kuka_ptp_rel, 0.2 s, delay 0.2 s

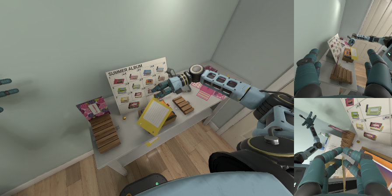R joints 41 70 -49 97 144 -65 68, 464 -197 198, 6 93 -36, 43 -35 -84, 0, tips 19 -7 130, 19 6 130, -19 6 131, -19 -9 131. L joints 28 46 15 90 -57 96 -128, 473 303 363, 22 -97 -15, -93 -25 26, 112, tips 19 66 131, 19 -66 131, -19 -66 131, -19 66 131. Torso joints 693. Base. Head -20 49. Camera 127 -27 590, 62 -23 -75, -34 -94 0

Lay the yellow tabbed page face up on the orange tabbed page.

R: PTP_REL {A1 -4.11, A2 -0.07, A3 0.70, A4 -3.84, A5 5.74, A6 0.90, A7 -1.54}
